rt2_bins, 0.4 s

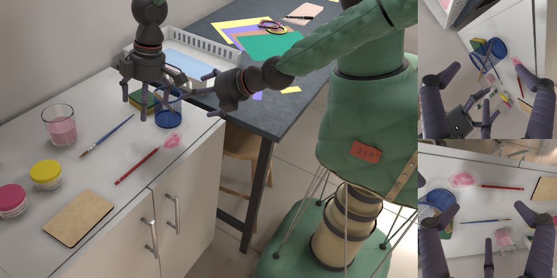R 383 -550 128, 18 0 -98, 76 63 14, 102. L 255 -479 123, 9 -81 -57, -6 57 -82, 102. Camera 872 -52 656, -63 -39 -67, -56 83 5

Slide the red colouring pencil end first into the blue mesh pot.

0 134 147 72 131 154 106 0 129 113 116 128 128 128 0
